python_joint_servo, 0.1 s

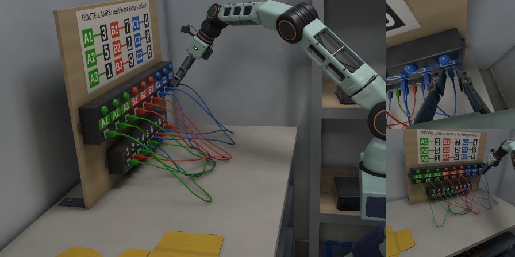R joints 12 42 -32 56 49 59 -49, 738 -275 217, 61 3 -79, 5 -100 0, 27. Torso joints 255. Base. Camera 145 1249 570, 32 -89 -32, -95 -31 -7
arm.servo_j([0.216, 0.739, -0.555, 0.975, 0.847, 1.037, -0.864])
arm.gripper.move(0.027)
torso.move(0.255)
base.move(0.000, 0.000, 0.000)

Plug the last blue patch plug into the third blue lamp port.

arm.servo_j([0.216, 0.722, -0.556, 0.989, 0.844, 1.040, -0.867])
